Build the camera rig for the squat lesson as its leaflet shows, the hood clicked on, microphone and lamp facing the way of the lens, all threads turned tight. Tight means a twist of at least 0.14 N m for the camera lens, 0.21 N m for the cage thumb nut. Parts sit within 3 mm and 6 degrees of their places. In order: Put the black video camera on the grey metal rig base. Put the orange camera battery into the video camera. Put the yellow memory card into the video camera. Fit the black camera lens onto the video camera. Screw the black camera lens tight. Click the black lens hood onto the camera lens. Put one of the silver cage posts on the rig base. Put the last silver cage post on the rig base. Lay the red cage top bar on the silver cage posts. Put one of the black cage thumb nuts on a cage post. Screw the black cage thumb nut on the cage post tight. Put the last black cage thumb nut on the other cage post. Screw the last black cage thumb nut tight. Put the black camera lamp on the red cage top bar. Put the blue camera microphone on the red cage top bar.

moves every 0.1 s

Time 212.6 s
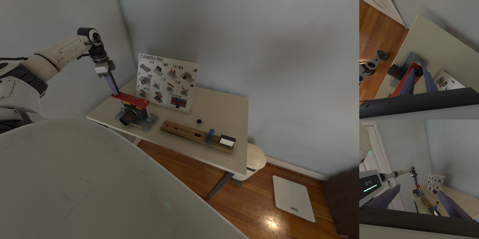C548 R587541279423507563561534571128e607582187 L411601395501600502471498596026e397541320 E538548

L500500499500517500500
L500500499499534500500
L500500499499547500500
L500500499499554500500
L500500499499558500500
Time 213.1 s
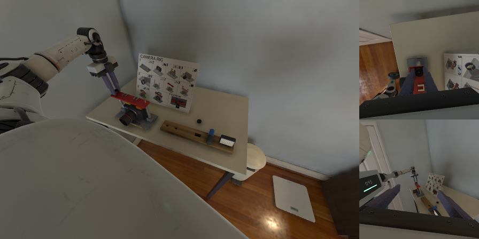C548 R587541279423507563561534571128e607582187 L411601395502600501547498588026e397541320 E538548

L500500499500559500500
L500501499500558500500
L500501499499558500500
L500501499499558500500
L500500499500558500500
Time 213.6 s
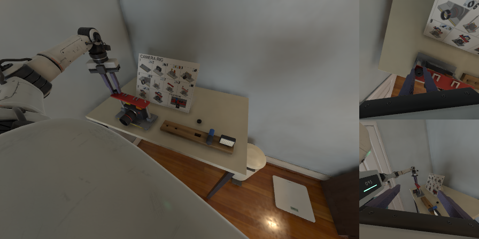C548 R587541279423507563561534571128e607582187 L411601395501600499600499498026e398542321 E538548

L499500499500559500500
L499501499499559500500
L500501499499558500500
L500501499499558500500
L499501499499559500500
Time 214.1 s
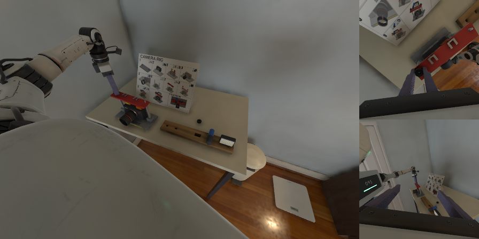C548 R587541279423507563561534571128e607582187 L411601395500600499543500410026e398542322 E538548

L499501499499559500500
L499501499499558500500
L499501499499558500500
L499501499499559500500
L499501499499559501500
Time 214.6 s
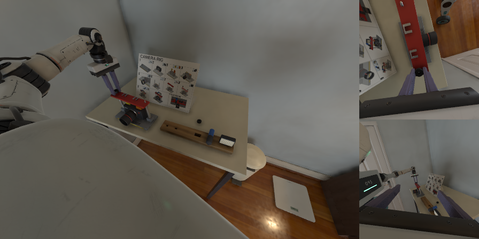C548 R587541279423507563561534571128e607582187 L411601395499600501440500420027e398541321 E538548

L500501499499560501500
L500501499499559501500
L499501499499552501500
L499501499499543501500
L500501499500526500500
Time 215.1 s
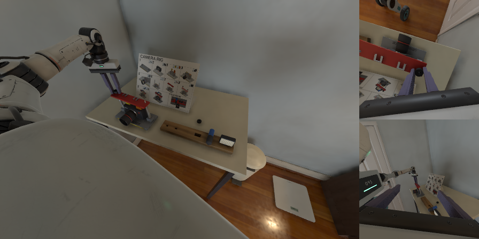C548 R587541279423507563561534571128e607582187 L411601395499600501400499500027e397541321 E538548

L500501500500509500500
hold
hold
L499501500500500500512
hold
hold
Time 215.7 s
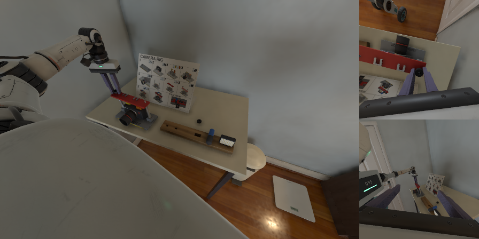C548 R587541279423507563561534571128e607582187 L411601395499600501400499503028e397540320 E538548

hold
hold
hold
L501501500500484501497
L501501500500467501500
L501501501500455500500
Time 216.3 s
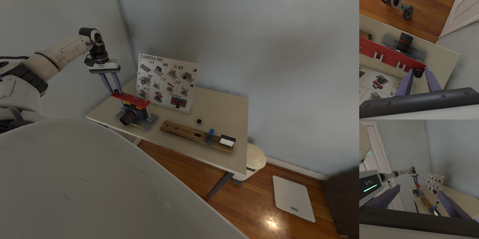C548 R587541279423507563561534571128e607582187 L411601394498600500402498480038e397541321 E538548

L500501502500448500500
L500501501500445500500
L499501500500445500500
L499501500500445500500
L500501500500445500500
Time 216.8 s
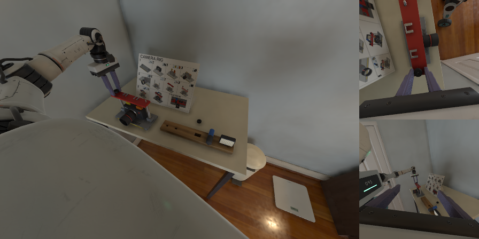C548 R587541279423507563561534571128e607582187 L411601394499600499466499406035e398542322 E538548

L500501500500445500500
L499501500500445500500
L500501500500446500500
L500501500500446501500
L499501500500445501500
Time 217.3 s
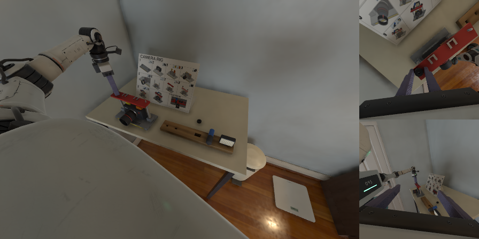C548 R587541279423507563561534571128e607582187 L411601394500600498563499422035e399542322 E538548

L499501500500445500500
L499501500500445500500
L500501500500446500500
L501500501500452500500
L501501500500461500465
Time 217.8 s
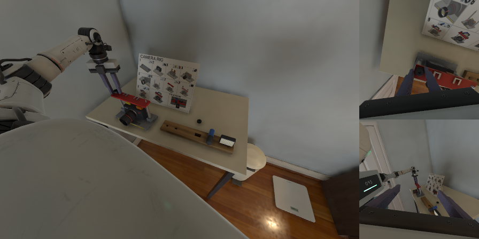C548 R587541279423507563561534571128e607582187 L411601394501600499599499511035e398542321 E538548

L500501500500477500500
hold
hold
hold
hold
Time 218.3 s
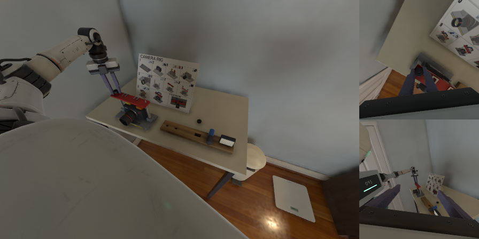C548 R587541279423507563561534571128e607582187 L411601394501600499595499531026e398542321 E538548

L500501500500503500500
L500501500500516500500
L500501500500532500500
L500501500500545500500
L499501500500553500500
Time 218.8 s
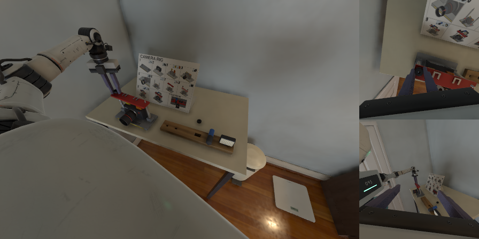C548 R587541279423507563561534571128e607582187 L411601394501600499599499490028e398542321 E538548

L499501500500555500500
L500501500499555499500
L500500500499556499500
L501501500500556500500
L502501500500557499500
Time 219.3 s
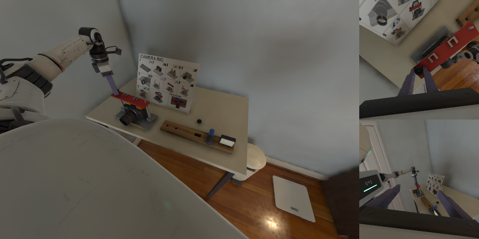C548 R587541279423507563561534571128e607582187 L411601394499600499543500410027e398542321 E538548

L502501499499557499500
L502501499499556500500
L501501498499556501500
L501501498499556500500
L500501499498556500500
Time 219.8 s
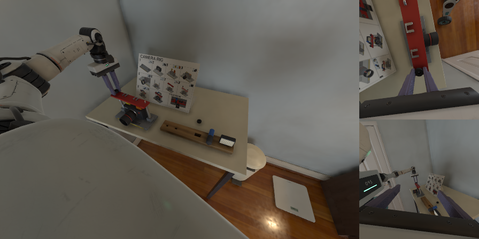C548 R587541279423507563561534571128e607582187 L411601395499600501443500418028e397541321 E538548

L499501499499556501500
L500501499500555501500
L499501498499549501500
L499501499499540501500
L499501500500524501500
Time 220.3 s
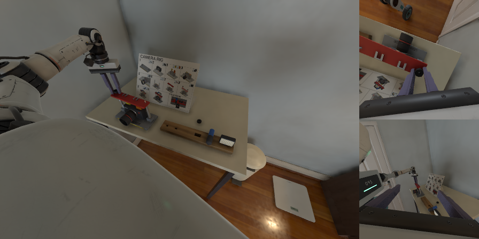C548 R587541279423507563561534571128e607582187 L411601395499600501400499495027e397541321 E538548

hold
hold
hold
L499501500500501500512
hold
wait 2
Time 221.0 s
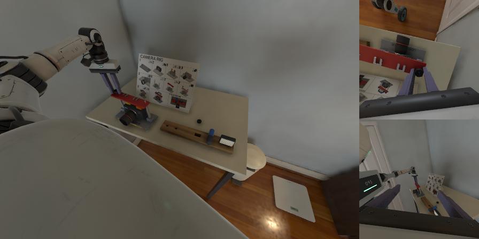C548 R587541279423507563561534571128e607582187 L411601395499600502400499503038e397540320 E538548

hold
hold
hold
hold
L501490500
L504481502501499501503
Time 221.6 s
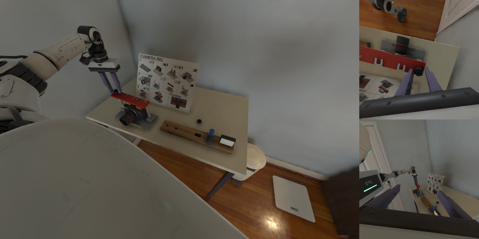C548 R587541279423507563561534571128e607582187 L411598395499600501400499503038e397540320 E538548

L514478510504497501500
L526482518507495501508
L538488525510492501500
L546495528512491501505
L551503521510491501500
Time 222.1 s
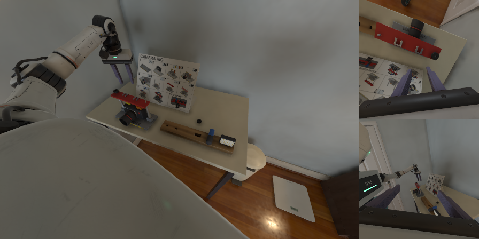C548 R587541279423507563561534571128e607582187 L430591406496598517400497490050e404544326 E538548

L554508511507491501500
L553514498503493500500
L552518488499494498500
L551521483496495498500
L551521482495495498500
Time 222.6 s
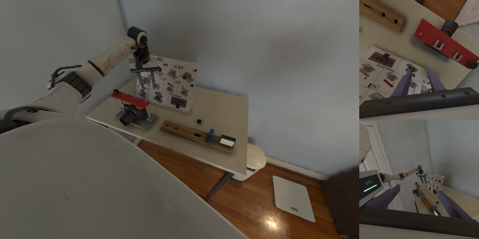C548 R587541279423507563561534571128e607582187 L459600402494598517403498478050e417552332 E538548

L551520481495495498500
L550521481496495498500
L550521481496495498500
L551521481495495498500
L551520482495495498500
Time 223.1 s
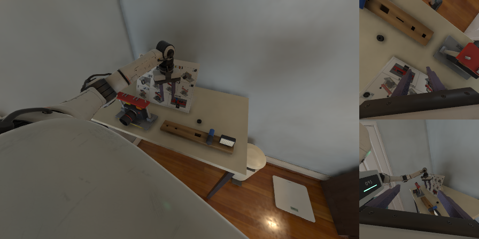C548 R587541279423507563561534571128e607582187 L487612391496600507405499468050e434560336 E538548

L551520482496495498500
L550520480497495498500
L550520479497495499500
L550520479497495499500e539512495
L549519479498494499500
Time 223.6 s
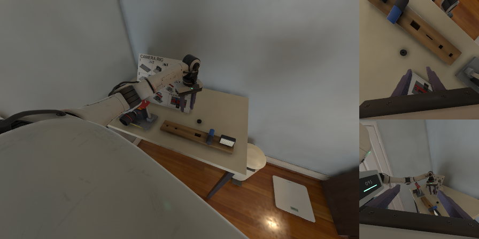C548 R587541279423507563561534571128e607582187 L514623380498600501409498459050e454566336 E538548

L544517479499494499500
L538514481500495499500
L529511485500496499500
L520508490501497499500
L509504495
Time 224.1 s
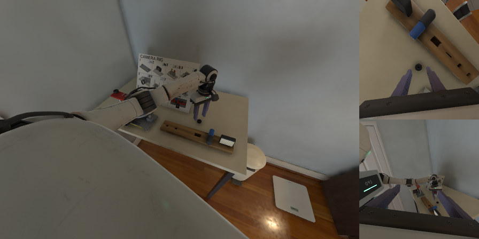C548 R587541279423507563561534571128e607582187 L531629372498600501413499451050e468568332 E538548

L502501498500500500500
hold
hold
hold
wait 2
L500510500
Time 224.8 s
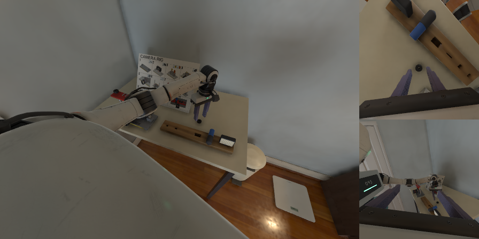C548 R587541279423507563561534571128e607582187 L531629372499600500413499451050e468569332 E538548

L500520500500501499500
L500522499
L500518500500500499500
L501511500
hold
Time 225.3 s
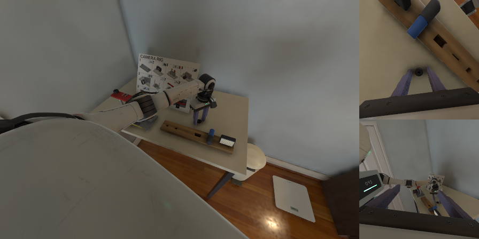C548 R587541279423507563561534571128e607582187 L531639372500600500412500452050e468572331 E538548

L500500500
L500500500500500500460
L500500500500500500460
L500499500500500500460
hold
hold
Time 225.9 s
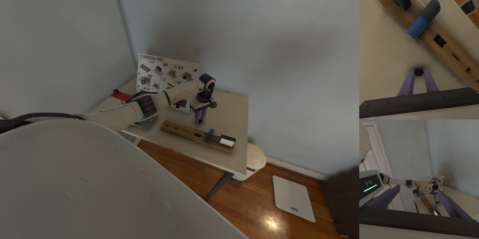C548 R587541279423507563561534571128e607582187 L531638372500600500412500452026e468572331 E538548

L500500500500500500472
L500498500
L500488500
L500477500e500495503
L500473500e500494503
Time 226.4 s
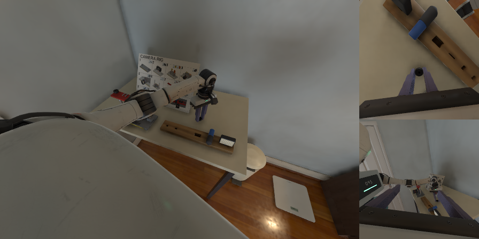C548 R587541279423507563561534571128e607582187 L531632372500600500412500452026e468570331 E538548

L500476500e501493503
L500485500
hold
hold
hold
L495492500500495500500
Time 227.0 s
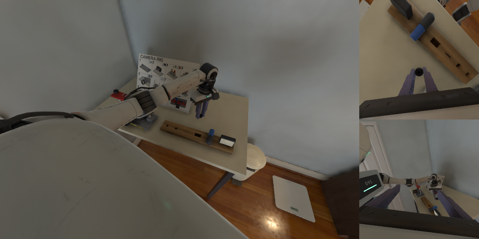C548 R587541279423507563561534571128e607582187 L531627372500600500412500452026e468569332 E538548

L489483499500488500500
L481473499500481500500e481494507
L475467499500476500500e474486511
L472462499499473500500e470478513
L471462498499471500500e469473513
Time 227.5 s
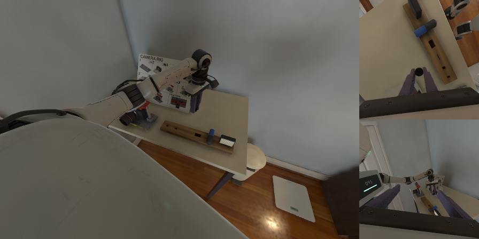C548 R587541279423507563561534571128e607582187 L520611371500600501436501423026e456563337 E538548

L470465497499470501500e469470511
L470469497499470501500e469472507
L470473498499470501500e471471505
L470476498499470501500e470472502
L470479498499470501500e471472500
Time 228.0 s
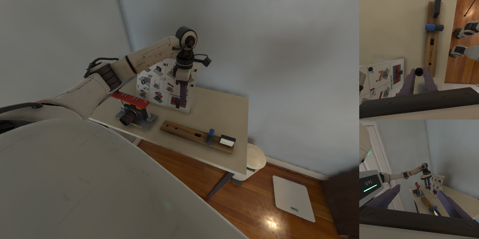C548 R587541279423507563561534571128e607582187 L504595370499600500487500401026e439548340 E538548

L470482498499470501500e471477497
L470485498499470501500e474487495
L470488498499470501500e476491494
L470491498500470501500e476490493
L470494498500470501500
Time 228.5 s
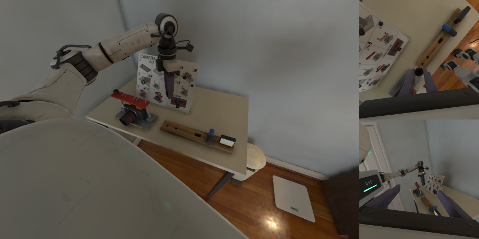C548 R587541279423507563561534571128e607582187 L487587369498600498543500410026e424539337 E538548

L471498498500471501500
L471501498500471501500
L471504498500470500500
L471507498500470500500
L471511498501471500500
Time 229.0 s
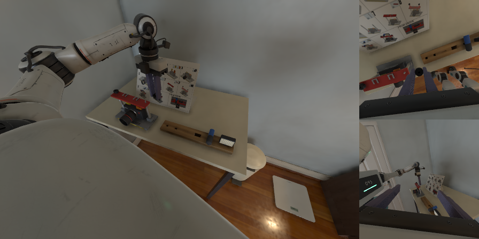C548 R587541279423507563561534571128e607582187 L471589368499600498585500448026e410538331 E538548

L472512499501471500500
L474512499501472500500
L477511499501476500500
L482509499500482500500
L488506499500488499500
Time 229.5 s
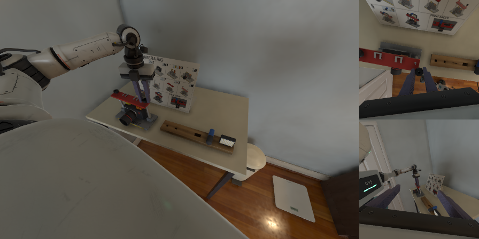C548 R587541279423507563561534571128e607582187 L458595367500600499600500492026e399537323 E538548

L494503500500493500500
L498501499500498500500
hold
hold
hold
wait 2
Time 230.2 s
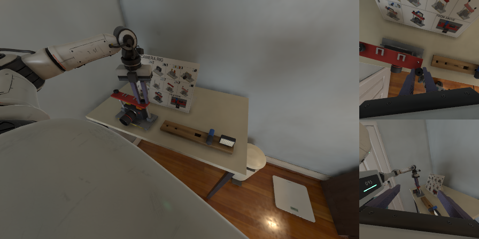C548 R587541279423507563561534571128e607582187 L456596367500600499600500498026e398537321 E538548

L500500508
L500500515
L501502516501500501500
L501503513
L500502507
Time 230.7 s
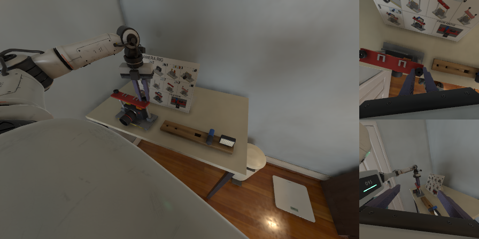C548 R587541279423507563561534571128e607582187 L457596373500600499600500498026e401538324 E538548

hold
hold
hold
hold
L499501500
L499504500
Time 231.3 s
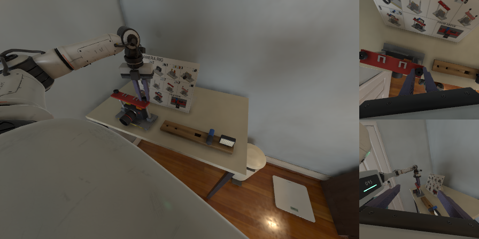C548 R587541279423507563561534571128e607582187 L456597374500600500600500498026e401538324 E538548

L500505500
L500506500
L500506500
L500504500
L499502500
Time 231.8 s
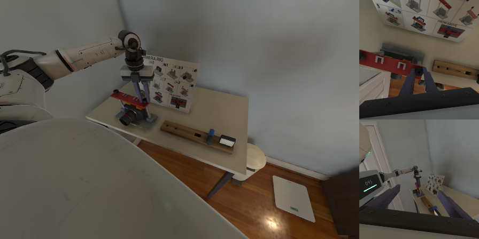C548 R587541279423507563561534571128e607582187 L457599374500600500600500498026e401538324 E538548

hold
L499502500499499500500
hold
hold
L500502500500516500500
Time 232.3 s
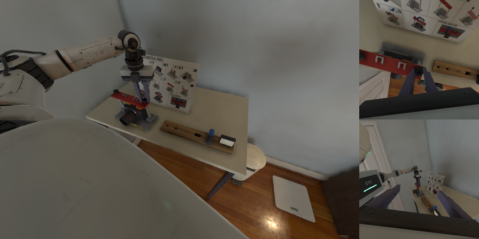C548 R587541279423507563561534571128e607582187 L456599374500600500600500496026e401538324 E538548

L500502500500532500500
L500502500500543500500
L499502500500550500500
L499502500500554500500
L499502501500554500500
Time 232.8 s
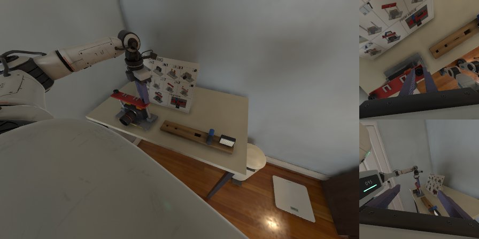C548 R587541279423507563561534571128e607582187 L456599374500600500560500420026e401538324 E538548

L500502501500554500500
L500502501500554501500
L500502500500554501500
L499502500500554500500e500498501
L499502501500554500500
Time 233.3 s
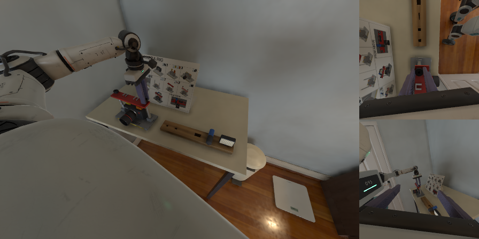C548 R587541279423507563561534571128e607582187 L457599374500600500464500407026e401538324 E538548

L499502501500554501500
L500502501500554501500
L500502500500554501500
L499502500500554500500
L499502500500554500500
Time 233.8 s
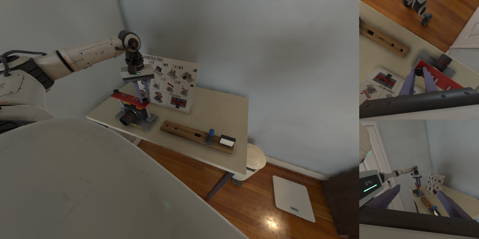C548 R587541279423507563561534571128e607582187 L457599374500600500402500481026e401538324 E538548

L499502500500554501500
L500502500500553501500
L500502500500547501500
L499502500500539501500e499497501
L499502501500523501500
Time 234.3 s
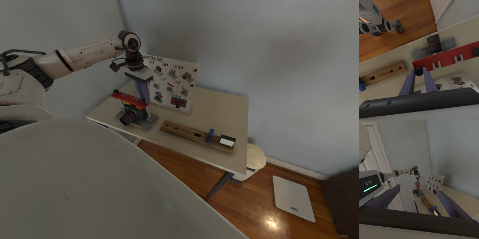C548 R587541279423507563561534571128e607582187 L457599374500600500420500560026e401538324 E538548

hold
hold
L499502500
L500500500500500500500
hold
hold
hold
L500500500500500500510
L500500500500500500509
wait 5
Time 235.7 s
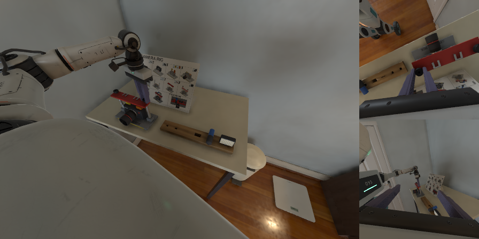C548 R587541279423507563561534571128e607582187 L457599374501600500422500562026e401538324 E538548

hold
L500500500500499500500
L500501500500487501500
L499502500500471501500
L499501500500457500500
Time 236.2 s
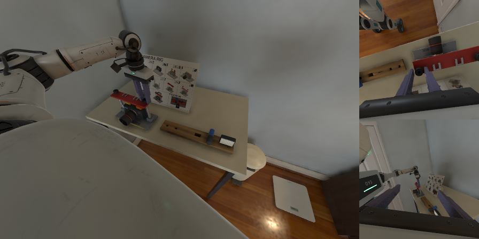C548 R587541279423507563561534571128e607582187 L457599374500600500410500544035e401538324 E538548

L499500500500448500500
L500500500500444500500
L500500500500443500500
L500500500500444500500
L500500500500444500500
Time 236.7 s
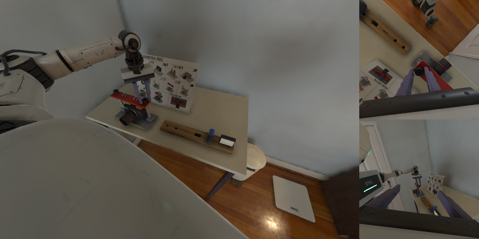C548 R587541279423507563561534571128e607582187 L456599374500600500416500445035e401538324 E538548

L500500500500443500500
L500500500500443500500
L500500500500443500500
L500500500500444500500
L500500500500444500500
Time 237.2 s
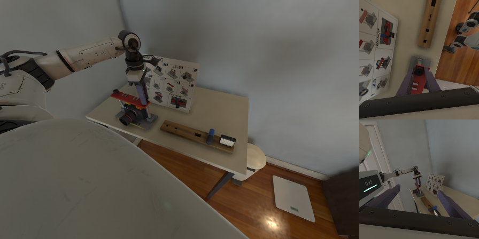C548 R587541279423507563561534571128e607582187 L456599374500600500508500400035e401539324 E538548

L500500500500443500500e499498500
L500500500500443500500
L500500500500444500500
L500500500500444500500
L500500500500443501500
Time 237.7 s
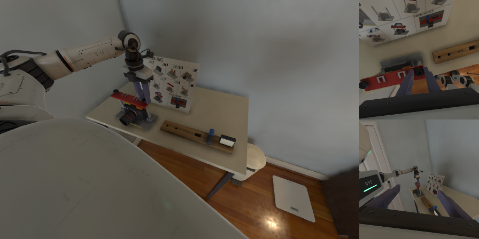C548 R587541279423507563561534571128e607582187 L457599374501600500591499460035e401538324 E538548

L500500500500443501500
L500500500500443500500
L500500500500444500500
L500500500500444500500
L500500500500443500500e498497500
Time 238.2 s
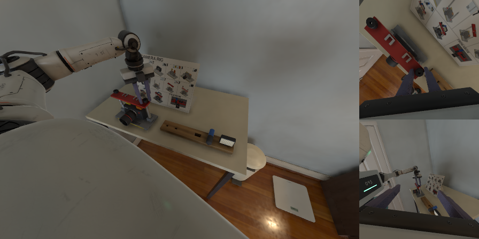C548 R587541279423507563561534571128e607582187 L457599374500600500579500561035e401539324 E538548

L500500500500443501500
L500500500500444501500
L500501500500444500500
L500500500500449500500
L500500500500457500465
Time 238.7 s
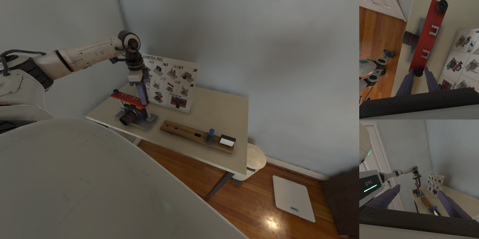C548 R587541279423507563561534571128e607582187 L456599374500600500487500599035e401538324 E538548

L500500500500473500500
L500500500500490500500
hold
L500500500500501500500
L500500500500514500500
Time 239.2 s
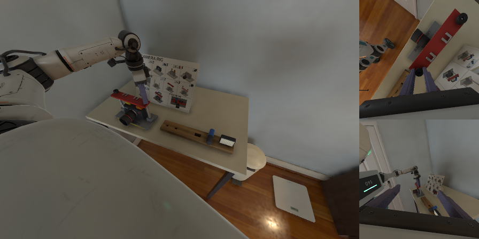C548 R587541279423507563561534571128e607582187 L456599374500600500464500593026e401538324 E538548

L500500500500530500500
L500500500500543500500
L500500500500552500500
L500500500500556500500
L500500500500557500500
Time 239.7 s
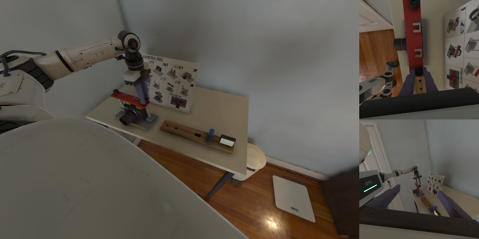C548 R587541279423507563561534571128e607582187 L457599374500600500544500590026e401538324 E538548

L500500499500557500500
L499500499500557500500e499498500
L499500500500557501500
L499500500500556501500
L499500500500556501500
